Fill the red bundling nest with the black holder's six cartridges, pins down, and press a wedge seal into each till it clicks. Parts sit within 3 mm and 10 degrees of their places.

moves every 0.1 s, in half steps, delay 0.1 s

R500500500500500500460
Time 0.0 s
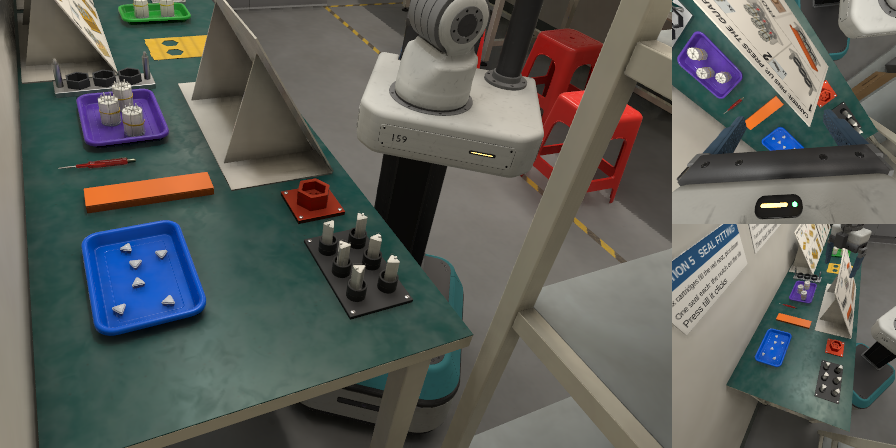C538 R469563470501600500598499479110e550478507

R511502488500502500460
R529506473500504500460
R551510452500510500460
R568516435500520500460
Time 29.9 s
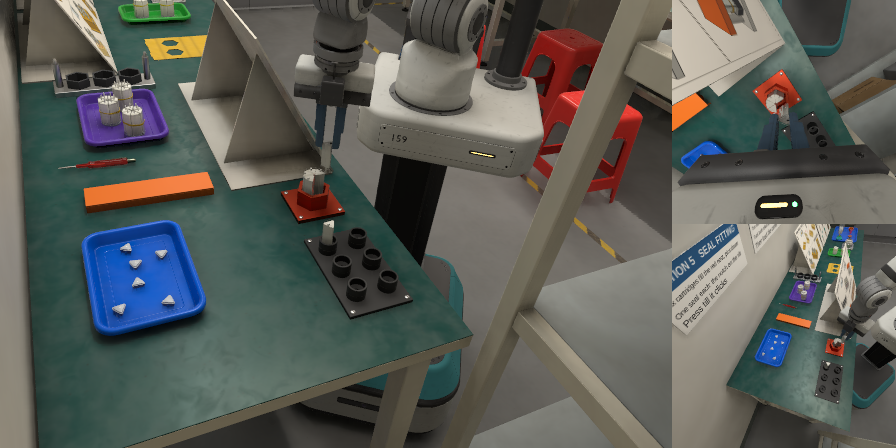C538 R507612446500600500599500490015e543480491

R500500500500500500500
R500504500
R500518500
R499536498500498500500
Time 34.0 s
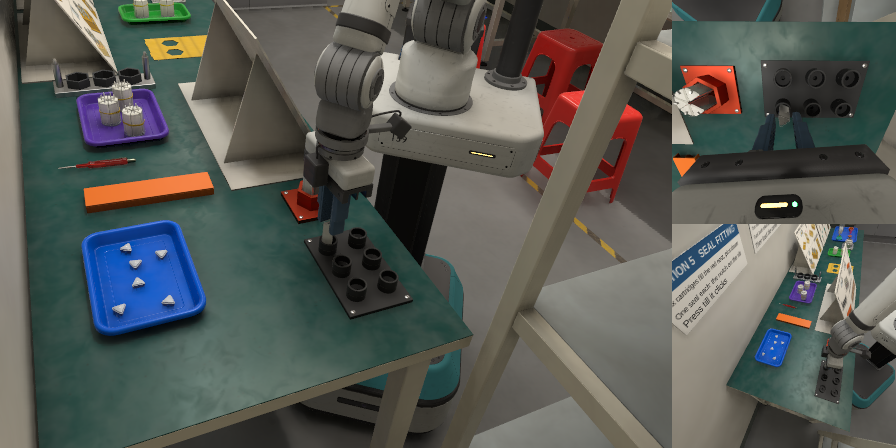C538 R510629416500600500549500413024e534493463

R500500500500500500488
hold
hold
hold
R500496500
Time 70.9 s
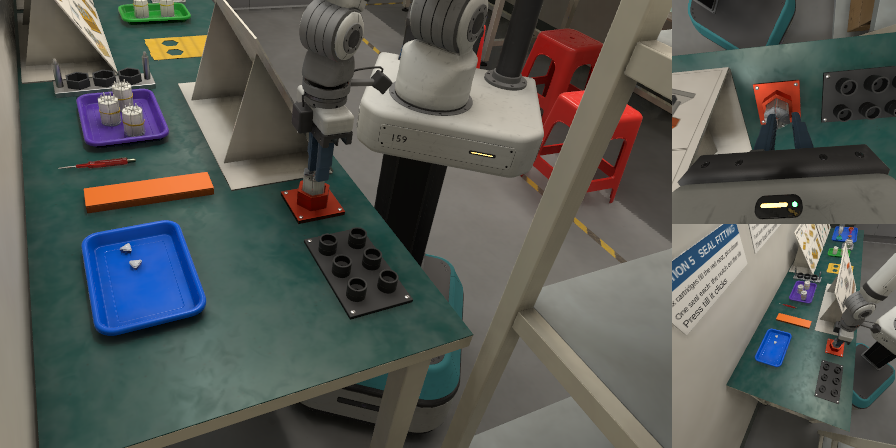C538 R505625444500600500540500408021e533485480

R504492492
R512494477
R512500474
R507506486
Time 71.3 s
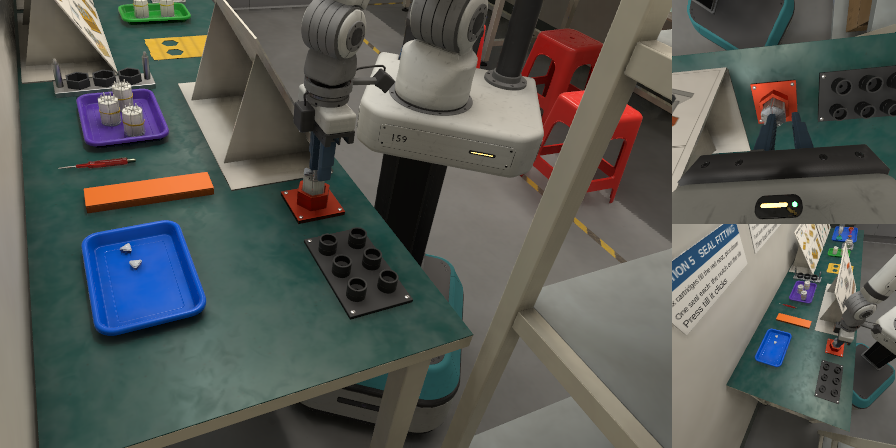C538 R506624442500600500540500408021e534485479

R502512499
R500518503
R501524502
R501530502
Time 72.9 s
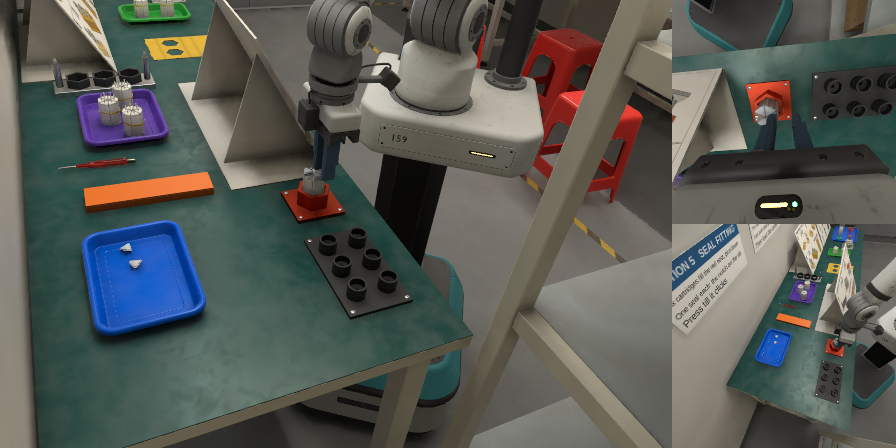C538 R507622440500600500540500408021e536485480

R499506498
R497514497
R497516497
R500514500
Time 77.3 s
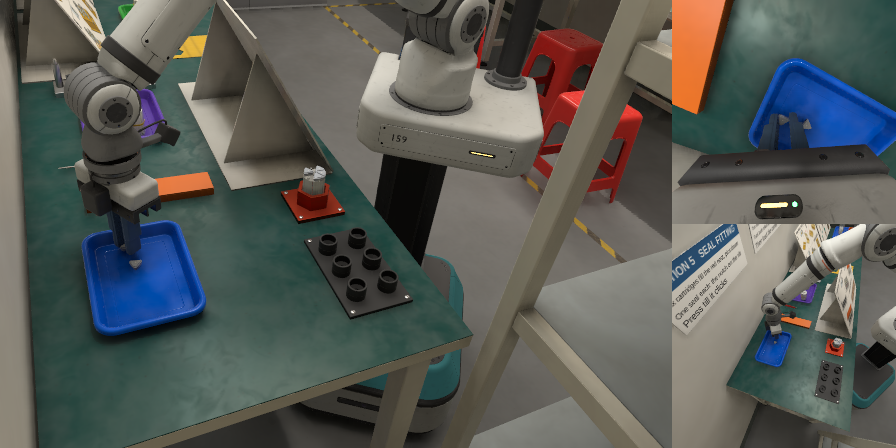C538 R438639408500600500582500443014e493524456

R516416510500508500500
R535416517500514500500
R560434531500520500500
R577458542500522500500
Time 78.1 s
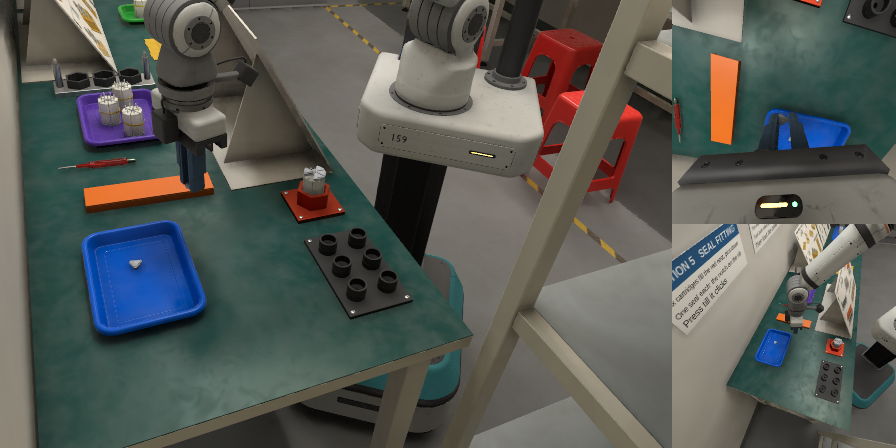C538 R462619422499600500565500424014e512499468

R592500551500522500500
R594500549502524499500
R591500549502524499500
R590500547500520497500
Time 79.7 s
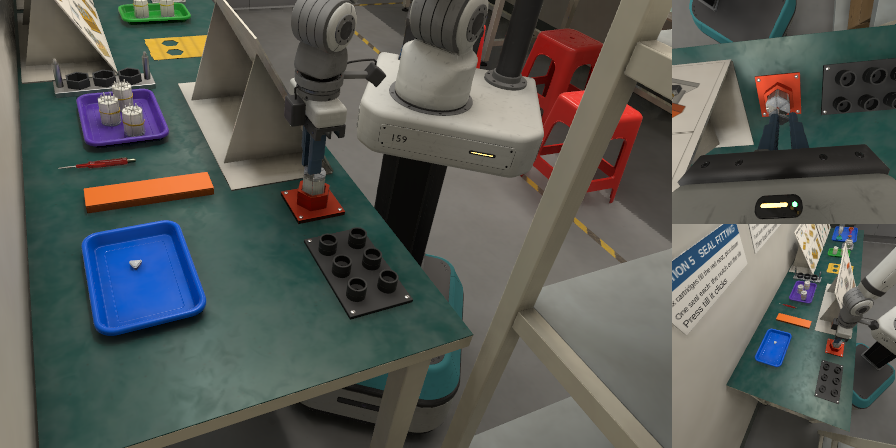C538 R502623443500600500540500408014e534485481

R503510503
R504504505
hold
hold
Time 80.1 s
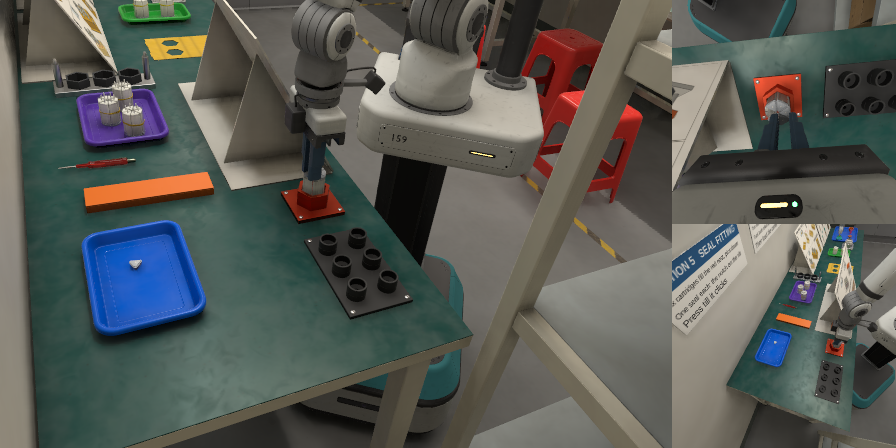C538 R502625443500600500540500408014e532486479

hold
R500500500500500500507
hold
hold
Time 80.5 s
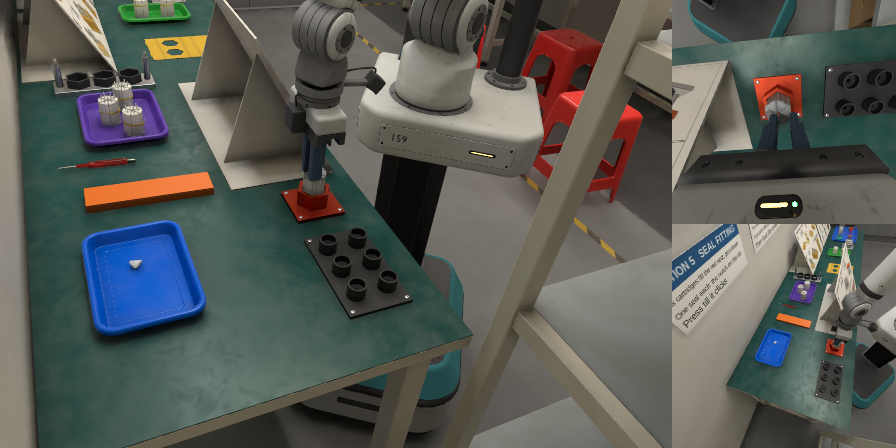C538 R502625443500600500540500408020e532486479

hold
R500498500
R500494500
R500492497
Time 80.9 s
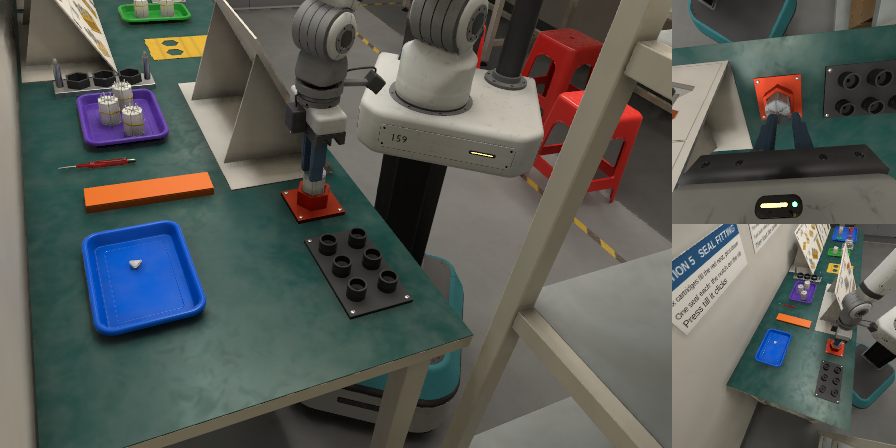C538 R502625443500600500540500408021e532486479

R503492487
R506496479
R507504484
R502510493
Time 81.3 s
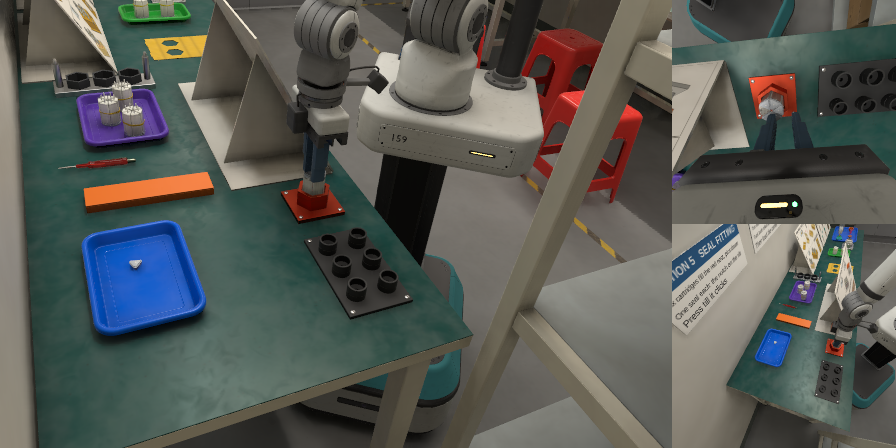C538 R503624440500600500540500408021e533486479

R500512500
R498514501
R500520500
R500524500
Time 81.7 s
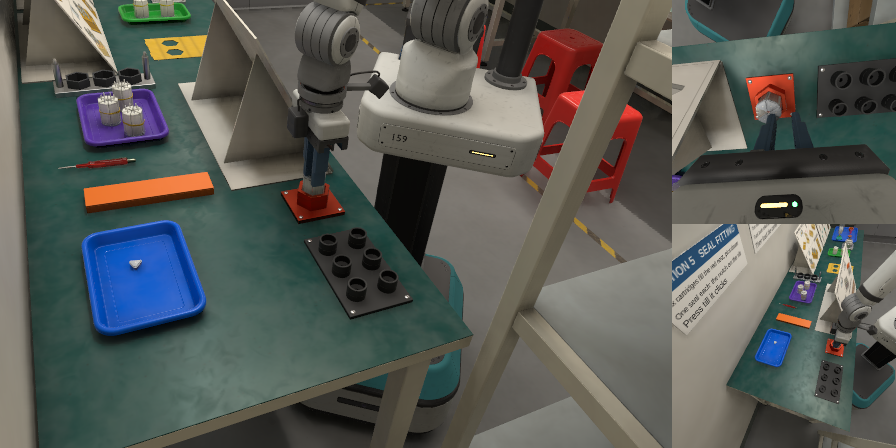C538 R503625440500600500540500408021e532487477

R501524502
hold
hold
R499500498
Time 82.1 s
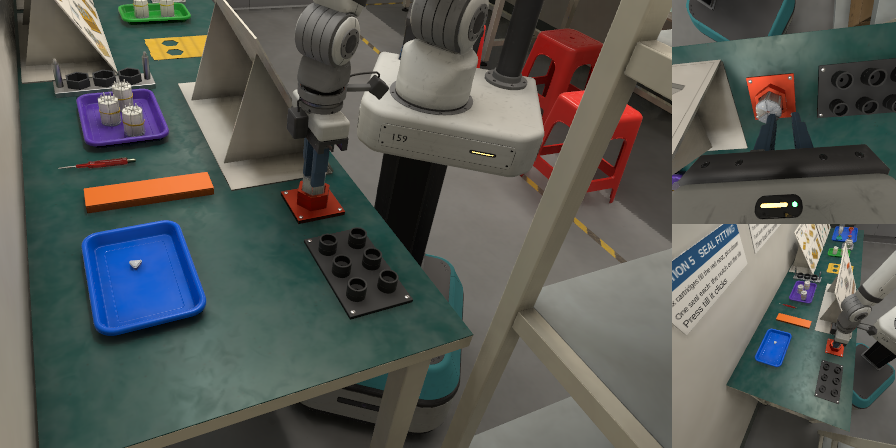C538 R503625440499600501540501408021e532487477

R492476494497498500500
R462462477497490500500
R431464459499480498500
R411482444500472500500
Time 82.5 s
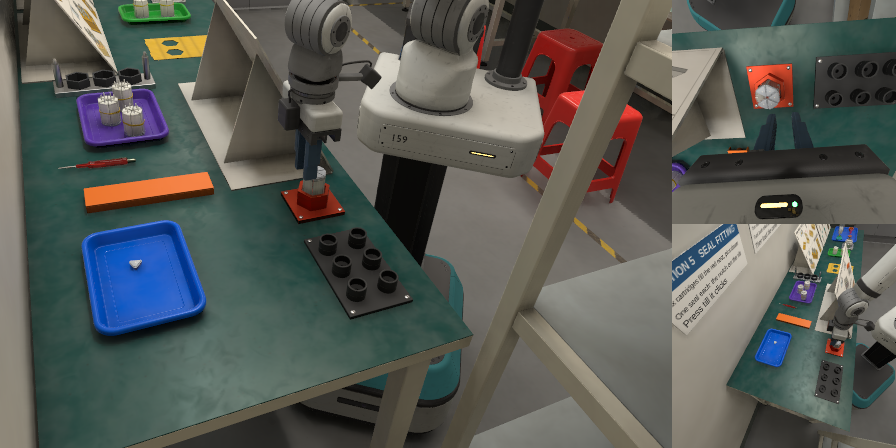C538 R500621438500600500543500410021e533486479

R407496439500466500500
R409500441500464500500
R407500442498464501500
R407500442500462503500
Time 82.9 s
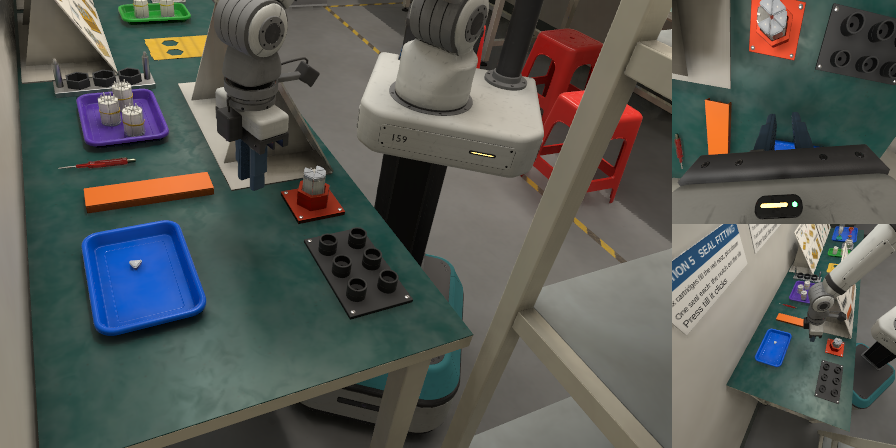C538 R478619424501600500566500425021e522492472

R407498442500462503500
R406500441500464500500
R409504441500464500500
R414520444498464501500
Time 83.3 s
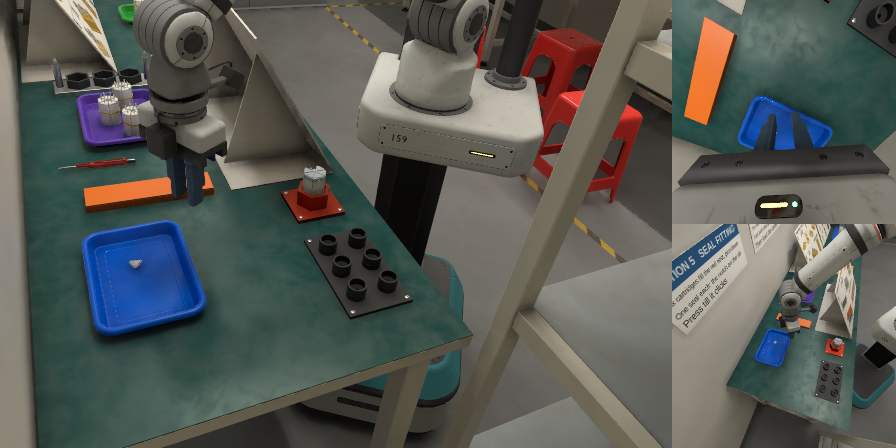C538 R460619412501600500582500443021e511502464

R422536451498466501500
R445556465498470501500
R470570480500478503500
R489566493500486503500
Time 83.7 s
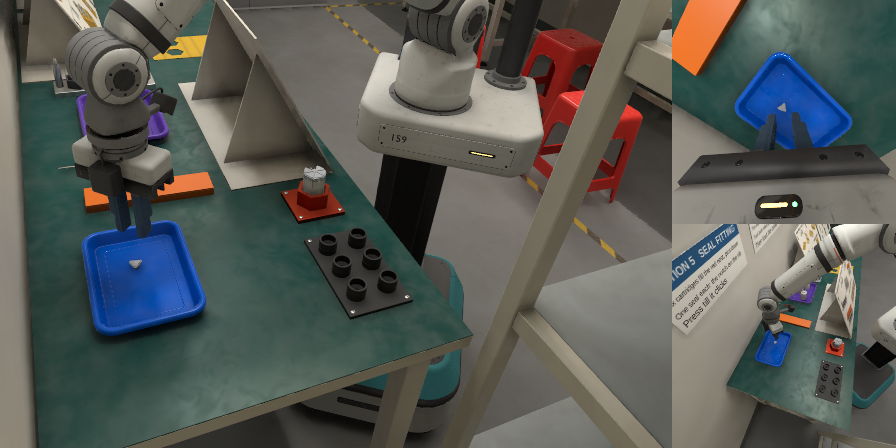C538 R443628401501600500595499468021e500517456

R499554498
R500540500500498500500
R501530502
R500516500
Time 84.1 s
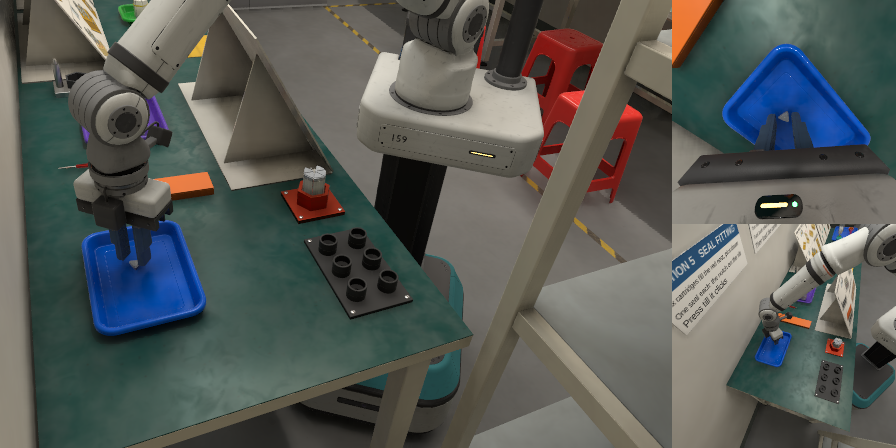C538 R442639401500600500596500473021e496524452

hold
hold
R500500500500500500491
hold
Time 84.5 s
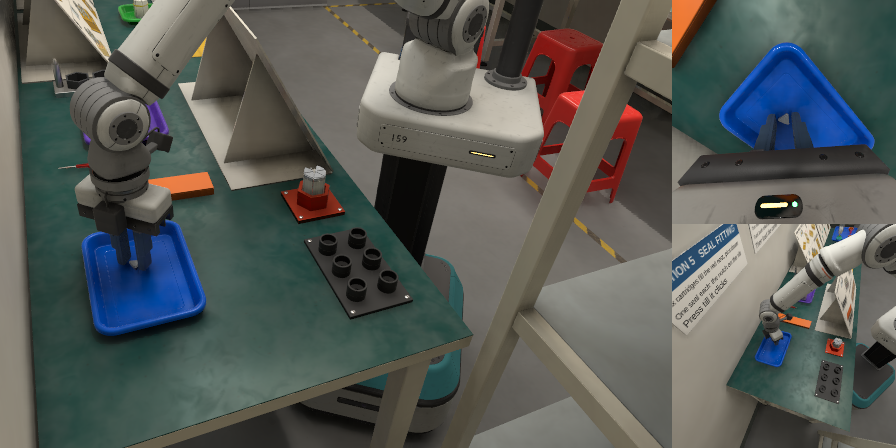C538 R442641401500600500596500473021e495525452

hold
R501500502500500500497
R501496502
R500474500
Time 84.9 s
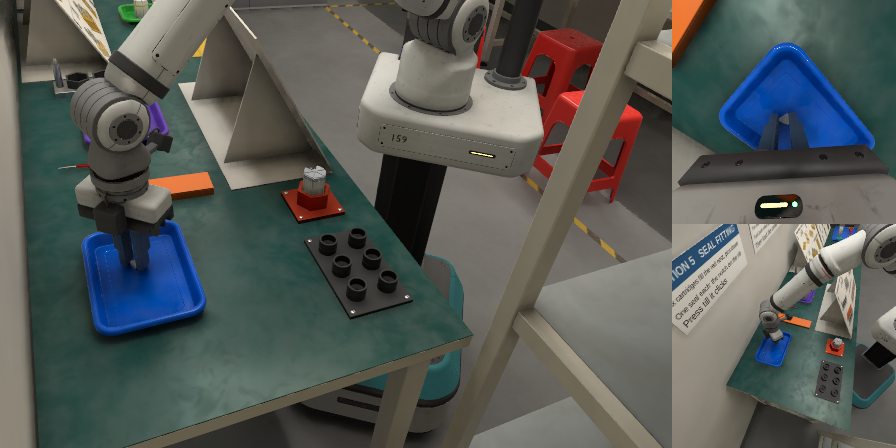C538 R442641401500600500596500473014e495525452

R501452502500504500500
R507430505498514501500
R516422510500524500500
R523434515500532500500
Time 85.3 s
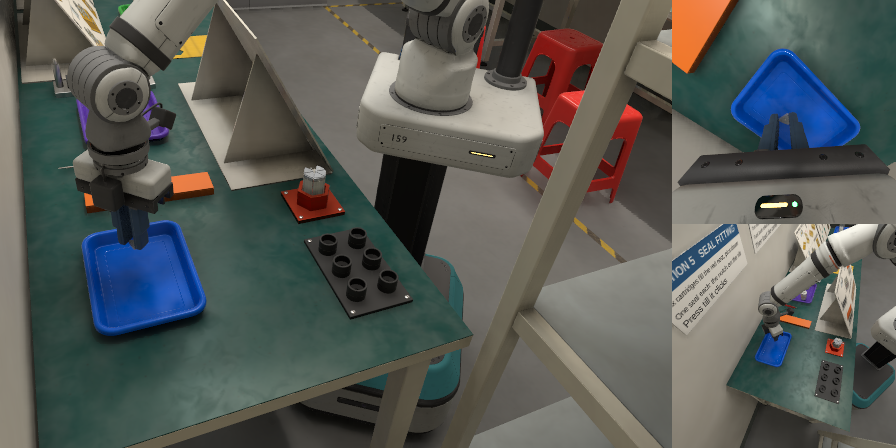C538 R443629402500600500594500466014e498520454

R527454517500536500500
R532470520500536500500
R538478523499536498500
R540486526499536498500
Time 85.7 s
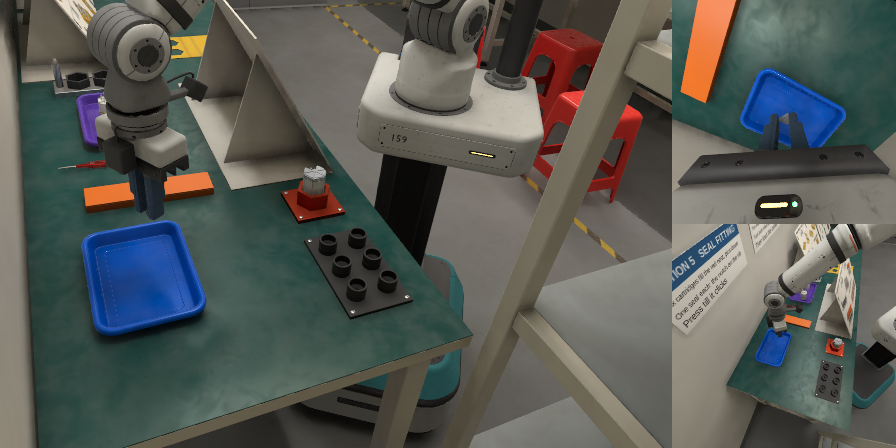C538 R450620406499600500582500442014e504510459

R540494526502536499500
R540498526502536499500
R540500526500536500500
R542498528500536500500
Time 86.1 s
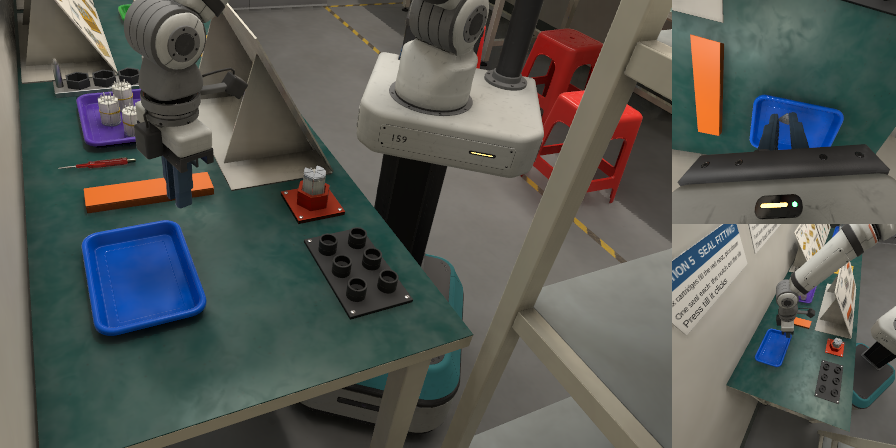C538 R457619411500600500565500424014e510503463

R542498528500536500500
R540500529500536500500
R539500527499536498500
R540500529499536498500
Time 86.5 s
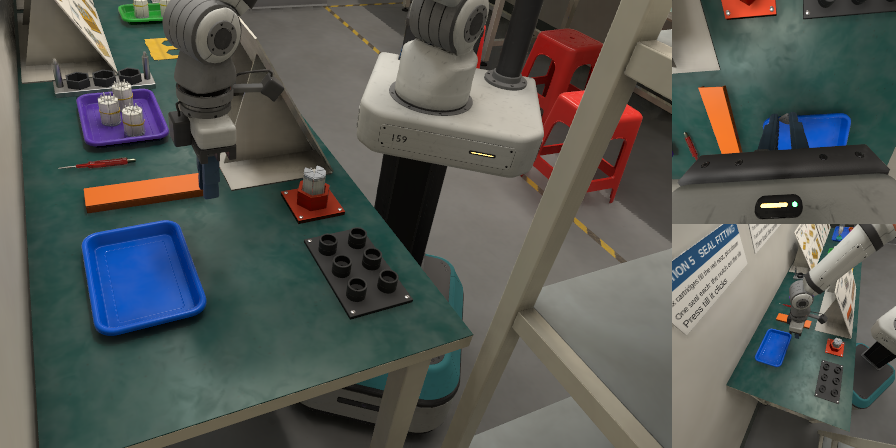C538 R467619418499600500539500408014e515498467

R540500529502536499500
R540500529502536499500
R539500530500536500500
R537500532500536500500
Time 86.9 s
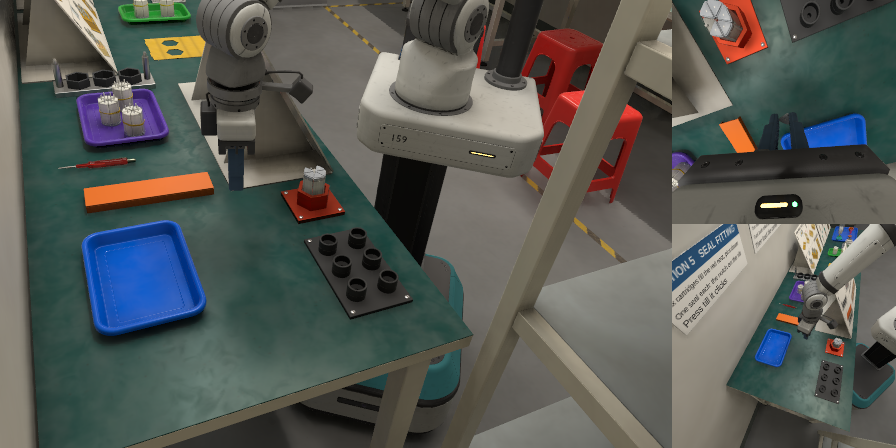C538 R475619423500600500516500401014e520494471

R537498532500536500500
R537500532500534500500
R535500533500534500500
R537500534499536498500
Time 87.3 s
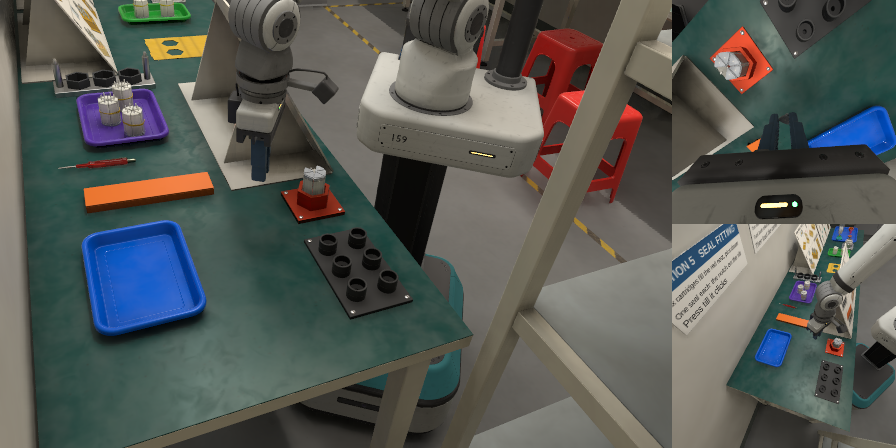C538 R484619431500600500485500401014e525490475

R537498534499536498500
R537498534500536500500
R538500536502536499500
R543500542502534499500
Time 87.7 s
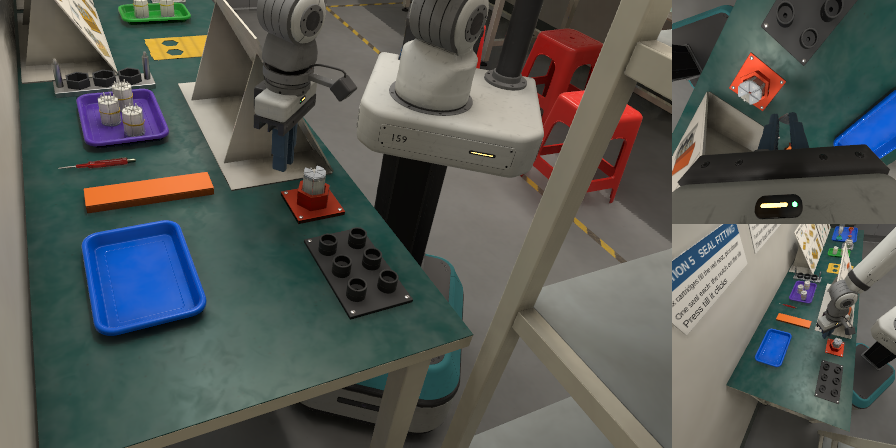C538 R492619439500600500459500409014e530486480

R550500547500532500500
R546500542500522500500
R533500533500510500500
R517500517
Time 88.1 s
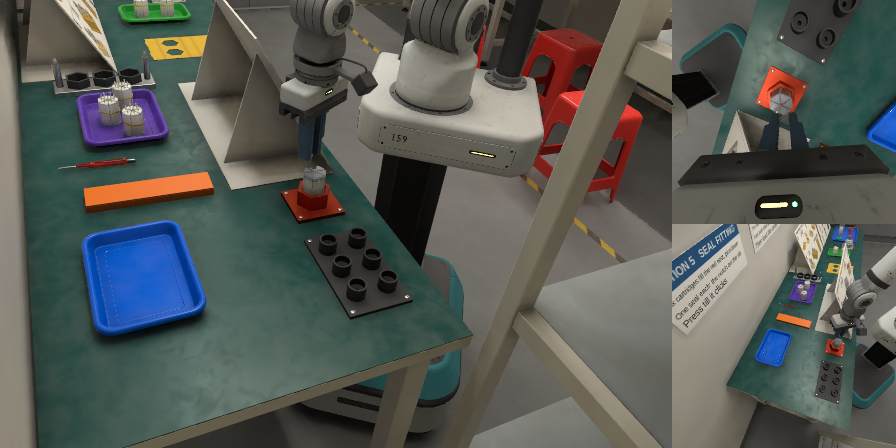C538 R501619447500600500442500418014e536483486

hold
R500500500
hold
R500502500
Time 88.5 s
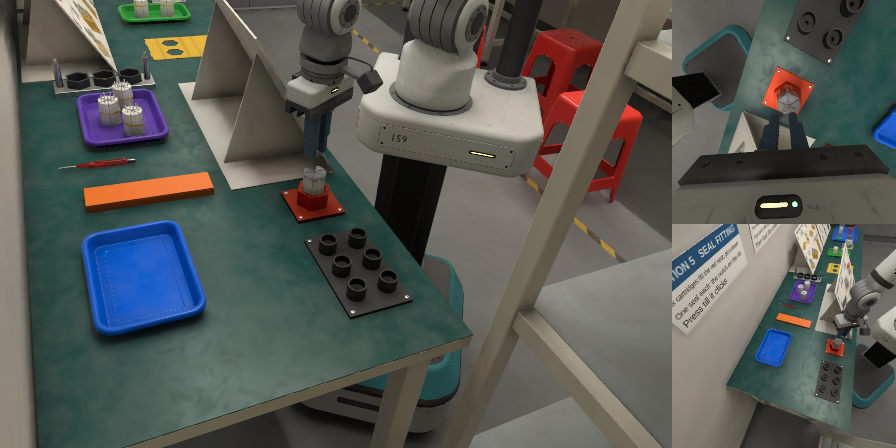C538 R503619449500600500441500419014e537482487

R498516501
R498530504
R498532504
R498522501
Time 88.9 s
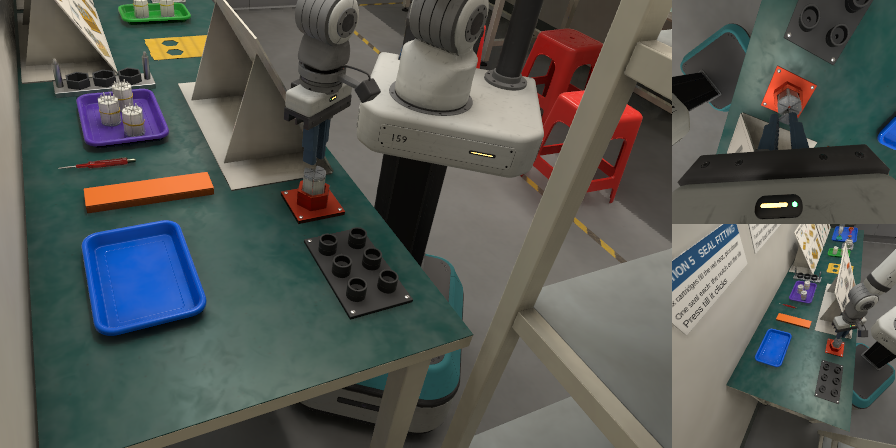C538 R503623450500600500441500419014e535483485

R502512499
R502504496
hold
hold
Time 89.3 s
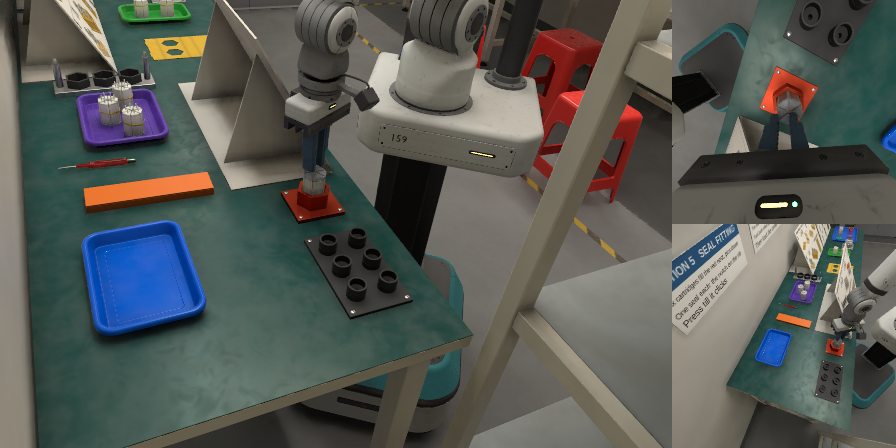C538 R503625449500600500441500419014e533485482

hold
R500500500500500500507
hold
hold
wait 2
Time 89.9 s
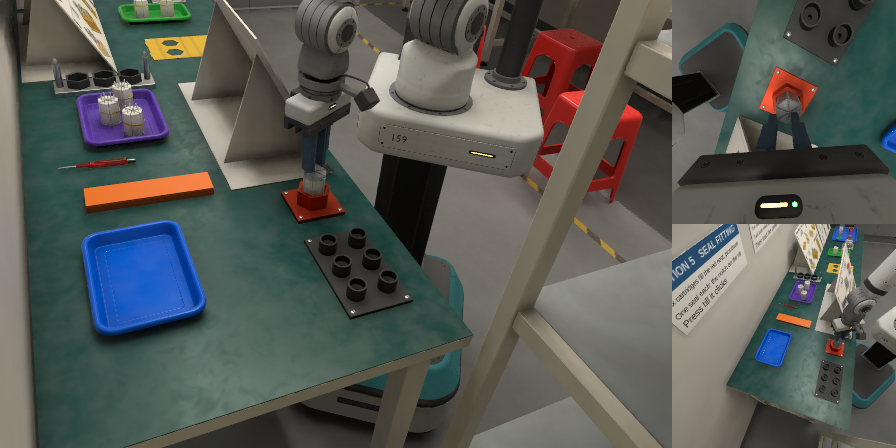C538 R503625449500600500441500419021e533485482

hold
R500496500
R501492502
R504492507
R510496518
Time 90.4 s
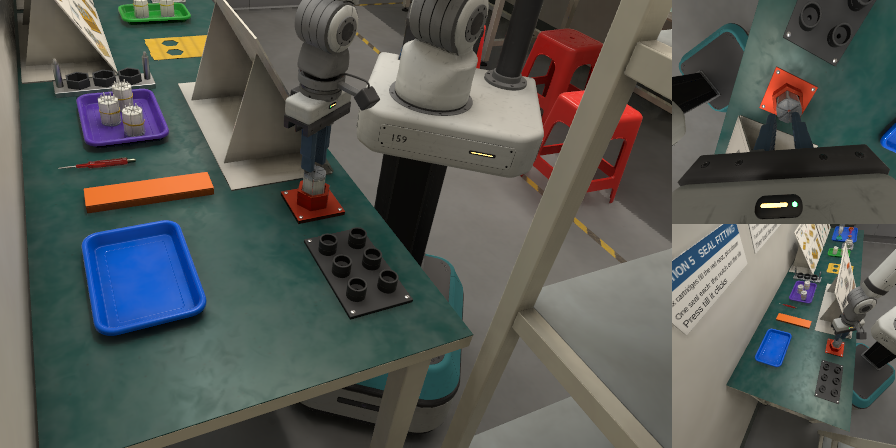C538 R503625449500600500441500419021e533484483

R510500518
R506506508
R501512502
R500514500
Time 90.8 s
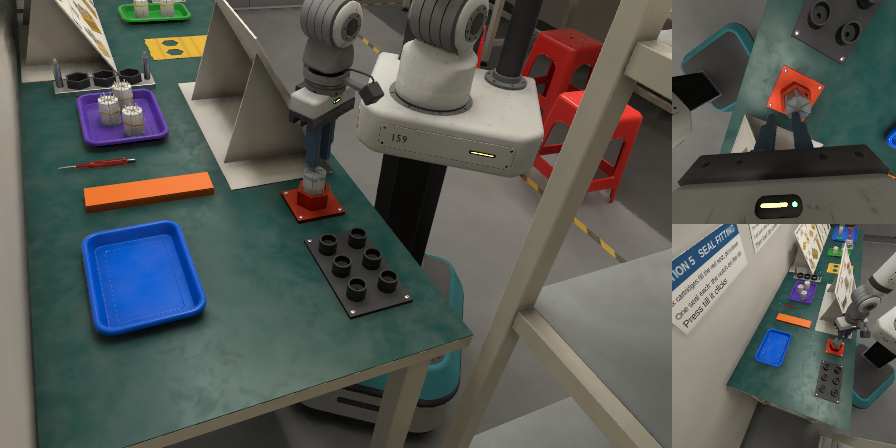C538 R505625452500600500441500419021e534484484

R501516502
R501522502
R501524502
hold
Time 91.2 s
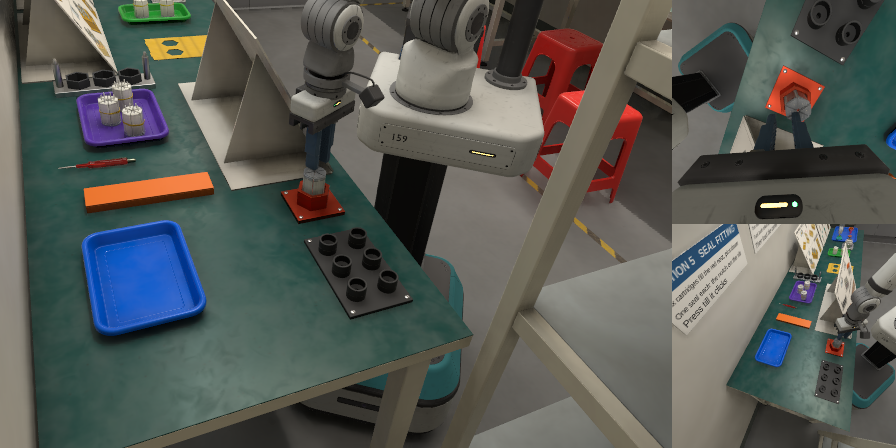C538 R504625452499600499441499419021e533484484

R501524502
hold
hold
R503502503505500496540
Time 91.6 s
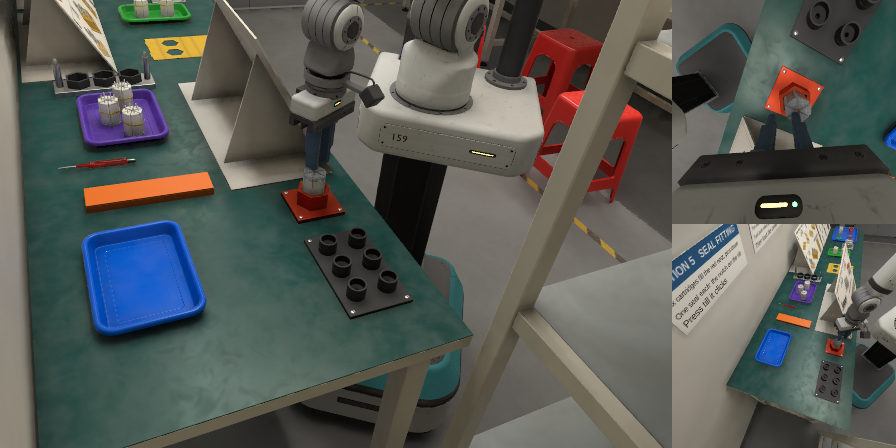C538 R504626452499600498441498419021e533484484

R498478501505500496540
R484446490503500500540
R473428483501500502540
R469444479502500499536
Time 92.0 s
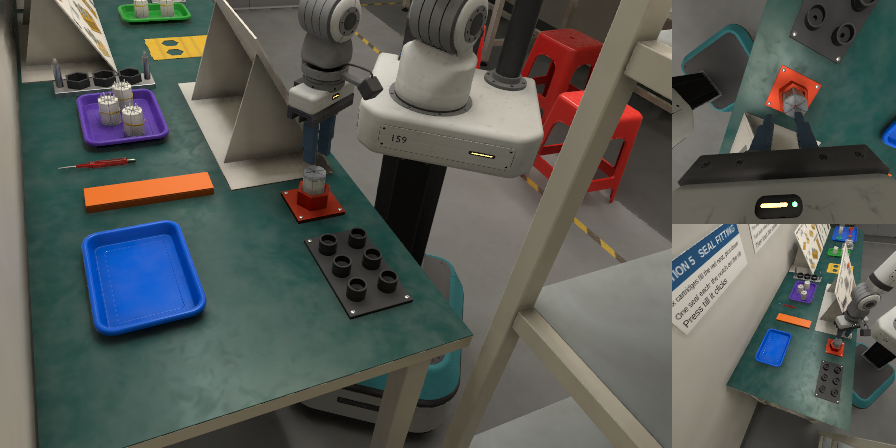C538 R504622452500600499441500419029e537482488

R472468479502500499500
R483486489
R495494497
hold
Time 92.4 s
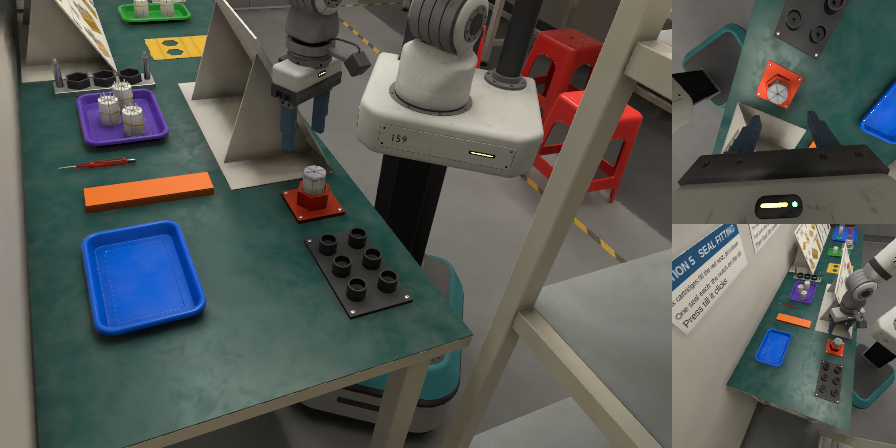C538 R498612447500600500441500419070e539481490

hold
hold
hold
hold
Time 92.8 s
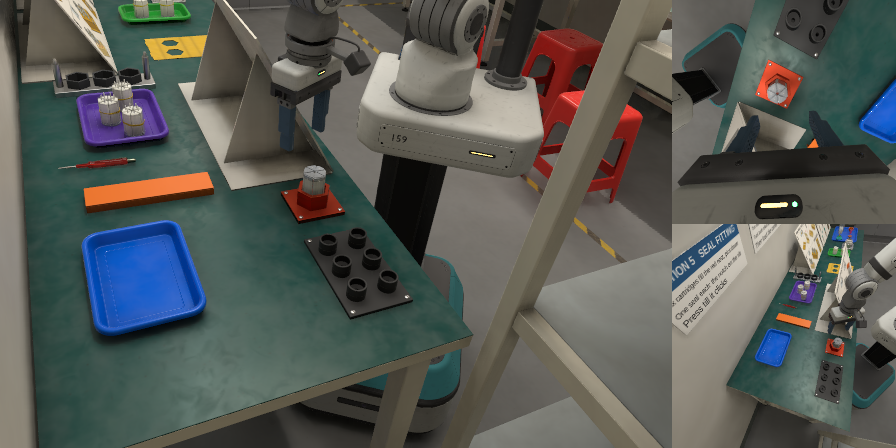C538 R498612447500600500441500419070e539481490

hold
hold
hold
hold
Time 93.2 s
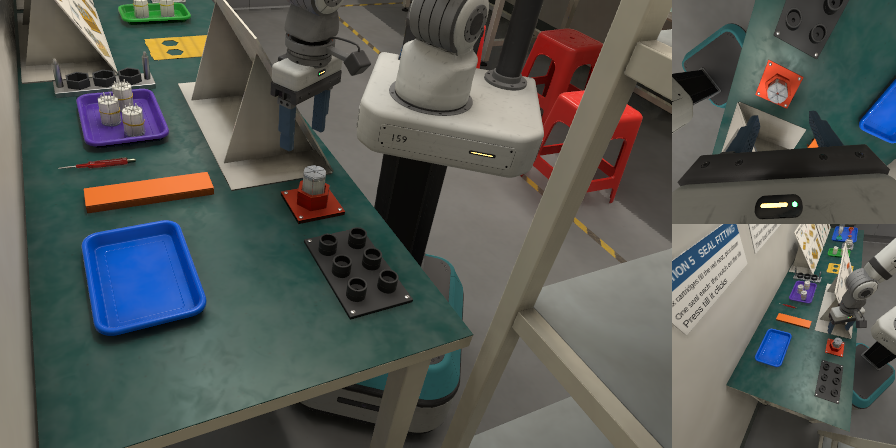C538 R498612447500600500441500419070e539481490

done
